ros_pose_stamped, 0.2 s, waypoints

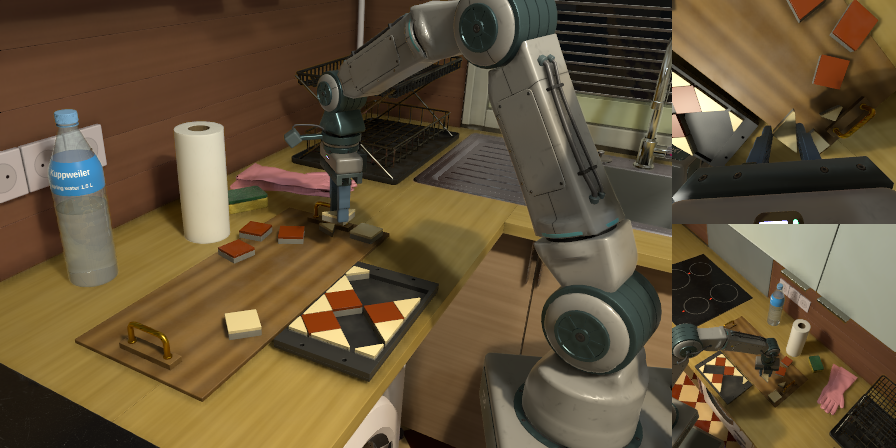R 430 -349 101, 0 0 -100, 40 -92 0, 33. Base. Camera 320 667 559, 10 -90 -43, -99 -12 2
pose: {position: {x: 0.4295, y: -0.3491, z: 0.1009}, orientation: {x: 0.979, y: 0.204, z: 0.001, w: 0.000}}
gripper: {position: 0.0330}
base: {forward: 0.0000, left: 0.0000, turn_left: 0.000}

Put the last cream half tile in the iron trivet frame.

pose: {position: {x: 0.4063, y: -0.3191, z: 0.0978}, orientation: {x: 0.992, y: 0.123, z: 0.000, w: -0.002}}
gripper: {position: 0.0000}
base: {forward: 0.0002, left: 0.0000, turn_left: 0.000}
